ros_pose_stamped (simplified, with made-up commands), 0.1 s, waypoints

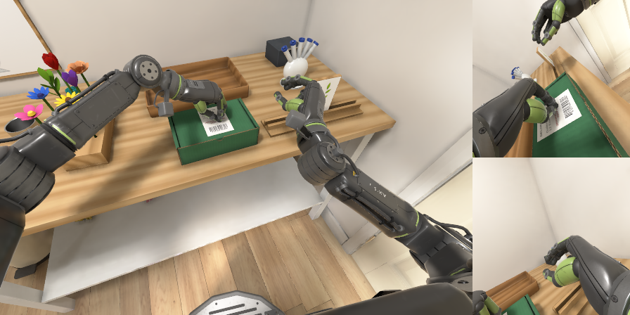R 531 -222 984, 90 33 -28, 43 -74 52, 14, tips 15 32 124, 24 61 125, 6 61 125, -9 40 66, -21 39 59. L 584 -60 882, 12 -24 -96, -13 96 -26, 0, tips 14 -48 122, 21 -51 126, 8 -52 126, -10 -43 56, -22 -42 51. Base. Camera 97 -16 1286, 63 -13 -77, -20 -98 0
right_pose: {position: {x: 0.5311, y: -0.2222, z: 0.9840}, orientation: {x: 0.715, y: 0.357, z: 0.598, w: 0.067}}
right_gripper: {position: 0.0144}
right_thumb: {thumb_x: 0.0153, thumb_y: 0.0318, thumb_z: 0.1242}
right_index: {index_x: 0.0238, index_y: 0.0614, index_z: 0.1254}
right_middle: {middle_x: 0.0059, middle_y: 0.0611, middle_z: 0.1251}
right_ring: {ring_x: -0.0095, ring_y: 0.0399, ring_z: 0.0657}
right_little: {little_x: -0.0214, little_y: 0.0394, little_z: 0.0592}
left_pose: {position: {x: 0.5844, y: -0.0600, z: 0.8824}, orientation: {x: -0.071, y: 0.988, z: -0.126, w: 0.053}}
left_gripper: {position: 0.0000}
left_thumb: {thumb_x: 0.0142, thumb_y: -0.0475, thumb_z: 0.1219}
left_index: {index_x: 0.0212, index_y: -0.0515, index_z: 0.1258}
left_middle: {middle_x: 0.0083, middle_y: -0.0520, middle_z: 0.1260}
left_ring: {ring_x: -0.0101, ring_y: -0.0428, ring_z: 0.0559}
left_little: {little_x: -0.0221, little_y: -0.0420, little_z: 0.0508}
base: {forward: 0.0000, left: 0.0000, turn_left: 0.000}

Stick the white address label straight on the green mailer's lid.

right_pose: {position: {x: 0.5313, y: -0.2225, z: 0.9834}, orientation: {x: 0.714, y: 0.356, z: 0.599, w: 0.069}}
right_gripper: {position: 0.0145}
right_thumb: {thumb_x: 0.0154, thumb_y: 0.0318, thumb_z: 0.1242}
right_index: {index_x: 0.0236, index_y: 0.0607, index_z: 0.1257}
right_middle: {middle_x: 0.0058, middle_y: 0.0612, middle_z: 0.1251}
right_ring: {ring_x: -0.0095, ring_y: 0.0398, ring_z: 0.0657}
right_little: {little_x: -0.0210, little_y: 0.0394, little_z: 0.0585}
left_pose: {position: {x: 0.5832, y: -0.0594, z: 0.8753}, orientation: {x: -0.070, y: 0.989, z: -0.124, w: 0.050}}
left_thumb: {thumb_x: 0.0174, thumb_y: -0.0606, thumb_z: 0.1159}
left_index: {index_x: 0.0218, index_y: -0.0419, index_z: 0.1219}
left_middle: {middle_x: 0.0044, middle_y: -0.0429, middle_z: 0.1211}
left_ring: {ring_x: -0.0109, ring_y: -0.0435, ring_z: 0.0545}
left_little: {little_x: -0.0220, little_y: -0.0430, little_z: 0.0491}
base: {forward: 0.0003, left: -0.0001, turn_left: 0.000}
